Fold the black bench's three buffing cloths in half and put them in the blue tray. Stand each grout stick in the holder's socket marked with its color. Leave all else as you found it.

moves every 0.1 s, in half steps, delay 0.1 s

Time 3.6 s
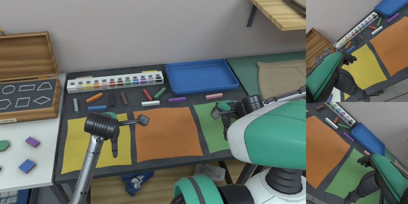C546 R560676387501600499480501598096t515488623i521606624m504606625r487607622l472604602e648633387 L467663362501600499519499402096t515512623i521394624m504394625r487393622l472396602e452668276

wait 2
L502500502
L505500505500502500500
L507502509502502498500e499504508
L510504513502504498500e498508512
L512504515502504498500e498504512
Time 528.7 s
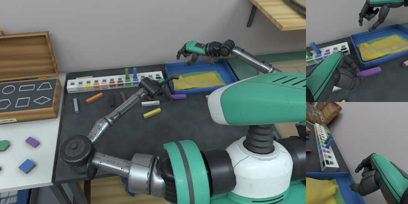C546 R533676483459588523423453543017t515524624i515569626m506543574r490540566l479539559e640660415 L517690440547588510516502401002t515464624i516440625m507455564r490458557l478459552e444660346

L491474507512514517500
L489474509513514519500e500486502
L489474509513516519500
L489474509514518518500
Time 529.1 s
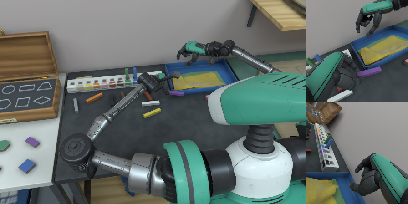C546 R533676483459588523423453543017t515524624i515569626m506543574r490540566l479539559e640660415 L515685442539591512506511401002t515464624i516440625m507455564r490458557l478459552e444658346

L487474512517518520500
L486474514517518522500
L487474512517518522500
L487474512517520522500
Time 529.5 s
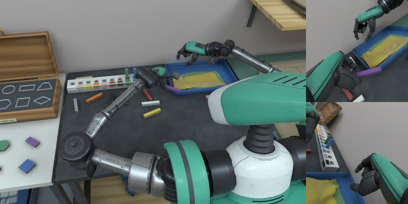C546 R533676483459588523423453543017t515524624i515569626m506543574r490540566l479539559e640660415 L512680445526595518489522403002t515464624i516440625m507455564r490458557l478459552e444657347

L485474512517520522500
L485476512517520524500
L485478512517520524500
L485480512517520522500
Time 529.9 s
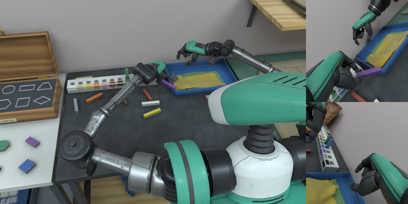C546 R533676483459588523423453543017t515524624i515569626m506543574r490540566l479539559e640660415 L508674449511595529468531411002t515464624i516440625m507455564r490458557l478459552e444655347

L485482510517520522500
L483484510517518522500
L483486512517518522500
L483490512515518520500
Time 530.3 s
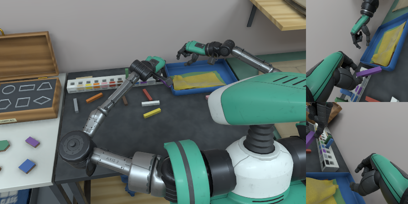C546 R533676483459588523423453543017t515524624i515569626m506543574r490540566l479539559e640660415 L504671451502592539452535419002t515464624i516440625m507455564r490458557l478459552e444655346

L483496512515518520500
L481500513517518520500
L481500513517518520500
L479498513517518522500
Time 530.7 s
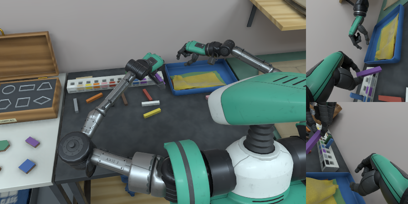C546 R533676483459588523423453543017t515524624i515569626m506543574r490540566l479539559e640660415 L500670455493586551434534433002t515464624i516440625m507455564r490458557l478459552e444656345

L479498513515518522500
L479500513515518522500
L479500513517520520500
L479500513517520520500
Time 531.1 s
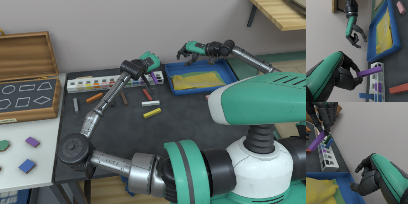C546 R533676483459588523423453543017t515524624i515569626m506543574r490540566l479539559e640660415 L495669459487577562420529447002t515464624i516440625m507455564r490458557l478459552e444656344

L480500515515518520500
L480500515515516520500e500496500
L484500514515516520500
L484500514515516520500t501494499i501507498
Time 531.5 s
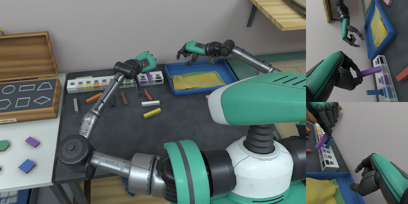C546 R533676483459588523423453543017t515524624i515569626m506543574r490540566l479539559e640660415 L491669462486569571411523460002t515464624i516440625m507455564r490458557l478459552e444656344

L486502516514516518500
L490502519512516517500
L495506523510514515500
L497508523510512515500
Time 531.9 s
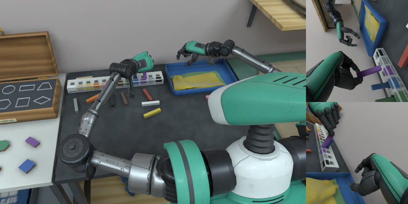C546 R533676483459588523423453543017t515524624i515569626m506543574r490540566l479539559e640660415 L488670467486558580404512475002t515465625i516440625m507455564r490458557l478459552e444658346

L495510523510510513500
L497508521509510511500
L496506517507508509500
L499502508505504505500
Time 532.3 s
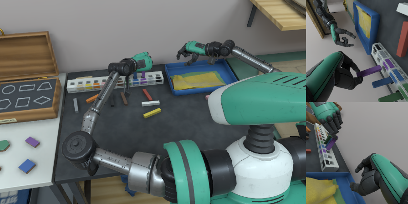C546 R533676483459588523423453543017t515524624i515569626m506543574r490540566l479539559e640660415 L487671471487552585402505482002t515465625i516440625m507455564r490458557l478459552e445660349

hold
L500498498
hold
hold
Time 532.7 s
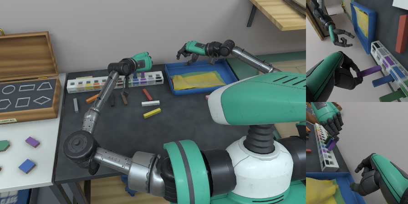C546 R533675483459588523423453543017t515524624i515569626m506543574r490540566l479539559e640660415 L487672472488550586401503484002t515465625i516440625m507455564r490458557l478459552e446660350

L500502500500500502500
L500504500498502502500
L502506500498502502500
L502506502500502502500
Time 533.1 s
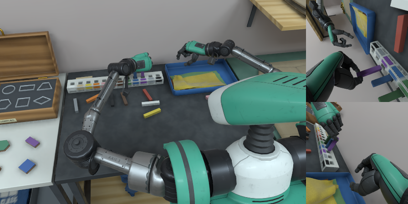C546 R533676483459588523423453543017t515524624i515569626m506543574r490540566l479539559e640660415 L487673472488550586401501485002t515465625i516440625m507455564r490458557l478459552e446660350

L502508502500502502500
L500506500500502502500
hold
hold
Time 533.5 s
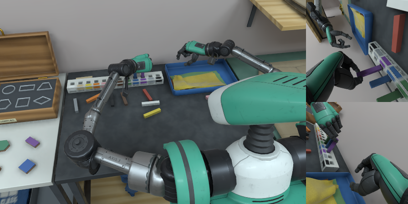C546 R533676483459588523423453543017t515524624i515569626m506543574r490540566l479539559e640660415 L487674473488550586401500487002t515465625i516440625m507455564r490458557l478459552e446661351

hold
L500500500
L500502502
hold
L500504500
L500504498
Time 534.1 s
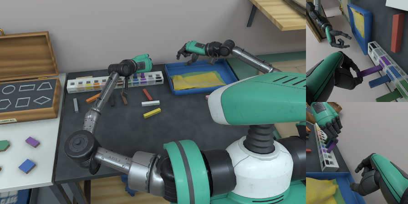C546 R533676483459588523423453543017t515524624i515569626m506543574r490540566l479539559e640660415 L487675473488550586401500486002t515465625i516440625m507455564r490458557l478459552e446661351

L500504498
L500506500
L500508500
L502508500
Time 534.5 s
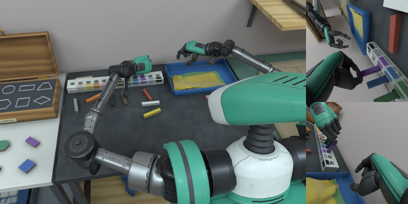C546 R533676483459588523423453543017t515524624i515569626m506543574r490540566l479539559e640660415 L487676473488550586401500486002t515465625i516440625m507455564r490458557l478459552e446662351

L502506498
L500506498
L500506500
L500504500
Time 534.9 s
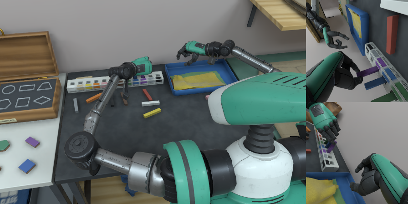C546 R533676483459588523423453543017t515524624i515569626m506543574r490540566l479539559e640660415 L487678473488550586401500486002t515465625i516440625m507455564r490458557l478459552e446662350

hold
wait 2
Lt500497499i500504499
Lt501500500i500501500
Lt500501500i500499500
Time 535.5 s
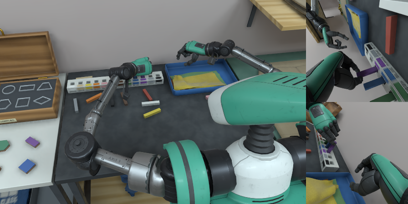C546 R533676483459588523423453543017t515524624i515569626m506543574r490540566l479539559e640660415 L487678473488550586401500486003t515465625i515440625m507455564r490458557l478459552e446662350

Lt500502500i500498500
Lt500502500i500498500
Lt500503500i500497500
Lt500506500i500495500m500500502r500501502l500501502
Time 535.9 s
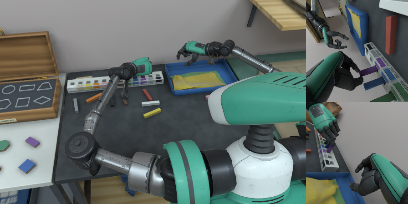C546 R533676483459588523423453543017t515524624i515569626m506543574r490540566l479539559e640660415 L487678473488550586401500486007t516468625i516437626m507455564r490458557l478459552e446662350

Li500497500m500503504r500501504
Lm500502505l501503504
Lm499500503
Lm499500502r500500502l501502503
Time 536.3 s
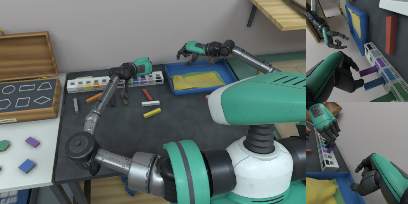C546 R533676483459588523423453543017t515524624i515569626m506543574r490540566l479539559e640660415 L487678473488550586401500486012t515473625i516434626m507457569r490459561l479461555e446662350

Lm500500502r500500502l500500502
Lm500500502r500500502
Lm500500502r500500502l500500501
Lm500500502r500500502l500500501
Lm500500502r500500502
Lm500500502l500499501
Lm500499502
hold
L501496496i499499500
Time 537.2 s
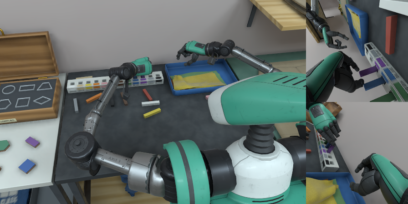C546 R533676483459588523423453543017t515524624i515569626m506543574r490540566l479539559e640660415 L487678473488550586401500486013t515473625i516434626m506457574r490459566l478461559e446662350

L501494490
L502490484t500501500
L503488479
L503486479
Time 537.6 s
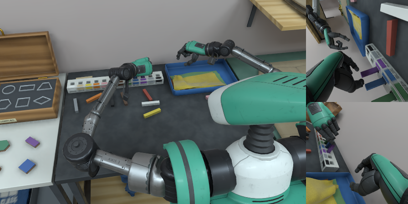C546 R533676483459588523423453543017t515524624i515569626m506543574r490540566l479539559e640660415 L487677470488550586401500486014t515474625i515433626m506456574r490459566l478461559e445661348

L502488482
L498490482498498498500
L494492485497492492500
L490492485496488488500
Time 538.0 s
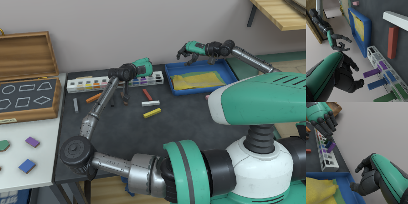C546 R533676483459588523423453543017t515524624i515569626m506543574r490540566l479539559e640660415 L487675466488551585401501485014t515474625i515433626m506456574r490459566l478461559e444661345

L486494486496486486500
L484494486496484484500
L484496486496482482500
L482494486496482482500
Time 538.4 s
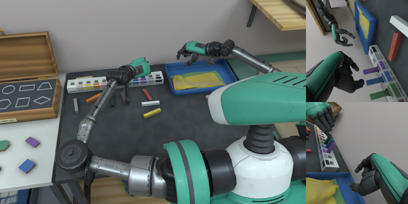C546 R533676483459588523423453543017t515524624i515569626m506543574r490540566l479539559e640660415 L484674463484555582404512473014t515474625i515433626m506456574r490459566l478461559e443659341

L482494486496480482500
L480494486495478480500
L480494486495478478500
L478494487495478478500
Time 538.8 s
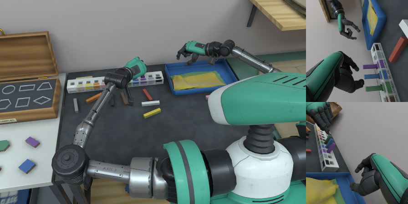C546 R533676483459588523423453543017t515524624i515569626m506543574r490540566l479539559e640660415 L479673460480560577412524458014t515474625i515433626m506456574r490459566l478461559e442658336

L476494487495478478500
L476494487495476476500
L476494487495476476500
L476494487493476477500
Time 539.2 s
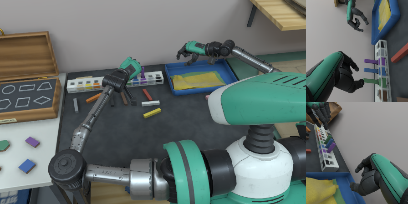C546 R533676483459588523423453543017t515524624i515569626m506543574r490540566l479539559e640660415 L474672457477567571426536443014t515474625i515433626m506456574r490459566l478461559e441657331

L474496487493474475500
L474496487495474474500
L472496488493474475500
L472494488493474475500
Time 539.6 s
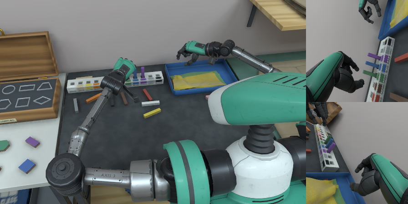C546 R533676483459588523423453543017t515524624i515569626m506543574r490540566l479539559e640660415 L468672454478574563446545429014t515474625i515433626m506456574r490459566l478461559e441656327

L474494487495474474500
L474496487495472476500
L472496488493472477500
L472494488493474475500
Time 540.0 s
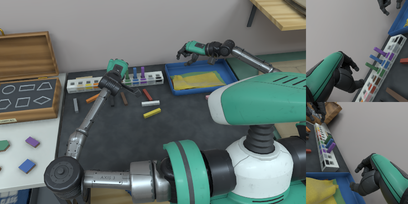C546 R533676483459588523423453543017t515524624i515569626m506543574r490540566l479539559e640660415 L463671451480581555471549418014t515474625i515433626m506456574r490459566l478461559e441655324

L472494488493474475500
L474496485495474476500
L474496485495476476500
L474496487493476477500
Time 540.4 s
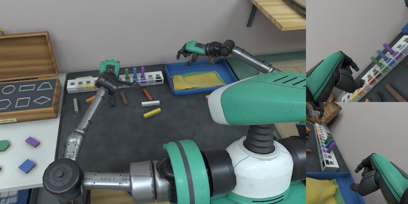C546 R533676483459588523423453543017t515524624i515569626m506543574r490540566l479539559e640660415 L457670448486586548497548413014t515474625i515433626m506456574r490459566l478461559e441654323

L474496487493476477500
L476500487497476480500
L478504485504474483500
L476506483506472485500
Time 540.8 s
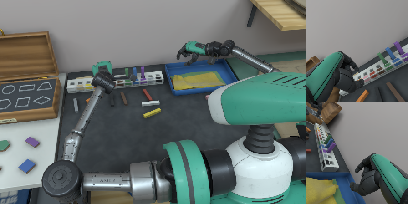C546 R533676483459588523423453543017t515524624i515569626m506543574r490540566l479539559e640660415 L451670445492590544521544413014t515474625i515433626m506456574r490459566l478461559e441654321

L476508483506472485500
L476512485508470485500
L476512485508470483500
L476512483508470483500
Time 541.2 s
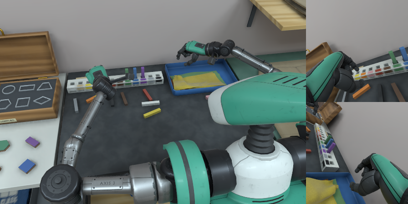C546 R533676483459588523423453543017t515524624i515569626m506543574r490540566l479539559e640660415 L446673442493588547545545423014t515474625i515433626m506456574r490459566l478461559e441653317

L473512481508468483500
L474514483508468483500
L474514483506468483500
L474516483506468483500
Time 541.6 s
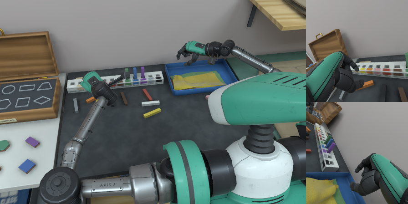C546 R533676483459588523423453543017t515524624i515569626m506543574r490540566l479539559e640660415 L439676438492586551570541442014t515474625i515433626m506456574r490459566l478461559e441652315

L474516483508468485500
L474516483508468485500
L476516483508468483500
L476516483508470483500
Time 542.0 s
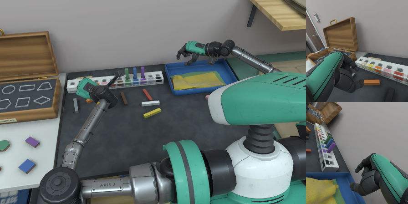C546 R533676483459588523423453543017t515524624i515569626m506543574r490540566l479539559e640660415 L434679434490584554585536460014t515474625i515433626m506456574r490459566l478461559e441652314

L476516483506470485500
L476514483506470485500
L478514485508470485500
L478516485506472485500
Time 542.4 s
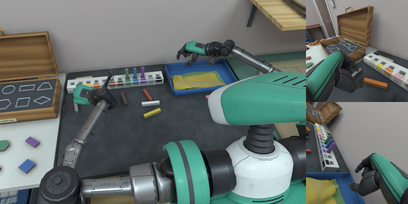C546 R533676483459588523423453543017t515524624i515569626m506543574r490540566l479539559e640660415 L429682431488582556595526483014t515474625i515433626m506456574r490459566l478461559e441653315

L478516487506474485500
L478514487506474485500
L480514486506474485500
L480512486506476487500
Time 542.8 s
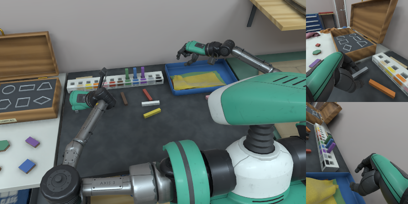C546 R533676483459588523423453543017t515524624i515569626m506543574r490540566l479539559e640660415 L423686427485580558599514506014t515474625i515433626m506456574r490459566l478461559e441653317

L482512488505476489500
L482510488505478489500
L485510490505480489500
L485510490505482489500
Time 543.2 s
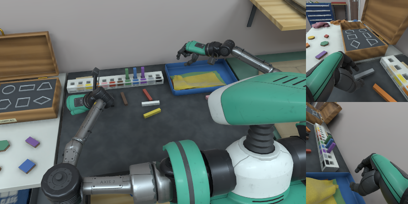C546 R533676483459588523423453543017t515524624i515569626m506543574r490540566l479539559e640660415 L420688425482579558597506521014t515474625i515433626m506456574r490459566l478461559e441654318

L487508492505484489500
L491504493503488494500
hold
hold
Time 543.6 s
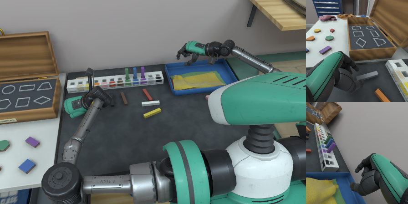C546 R533676483459588523423453543017t515524624i515569626m506543574r490540566l479539559e640660415 L417690424480579559595500532014t515474625i515433626m506456574r490459566l478461559e441654319

hold
L500504500
L498510500
L498514500
L500514500500502500500
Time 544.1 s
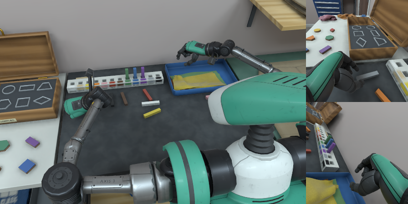C546 R533676483459588523423453543017t515524624i515569626m506543574r490540566l479539559e640660415 L417691424480579558595500532014t515474625i515433626m506456574r490459566l478461559e441655319

L500514500
L500514500
L500512500
L500510500
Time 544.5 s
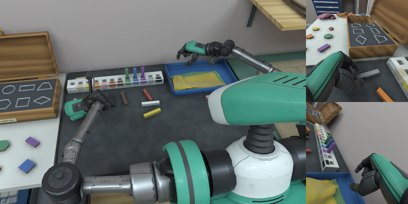C546 R533675483459588523423453543017t515524624i515569626m506543574r490540566l479539559e640660415 L417695424481579559595500531014t515474625i515433626m506456574r490459566l478461559e441655319

L500510500
L500510500
L500508500
L500504500
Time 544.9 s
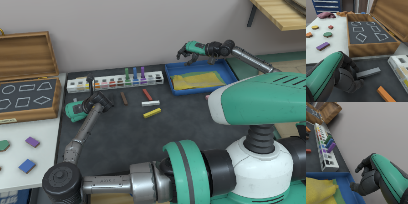C546 R533676483459588523423453543017t515524624i515569626m506543574r490540566l479539559e640660415 L417697424481579559595500531014t515474625i515433626m506456574r490459566l478461559e441655319

L500502500
hold
Lt500494500i501506500
hold
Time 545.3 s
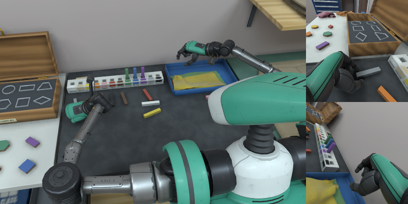C546 R533675483459588523423453543017t515524624i515569626m506543574r490540566l479539559e640660415 L417698424481579559595500531014t515474625i515433626m506456574r490459566l478461559e441655319

Lt500494500i501506500
Lt499494500i500506500
Lt499494500i500506500
Lt499494500i500503500
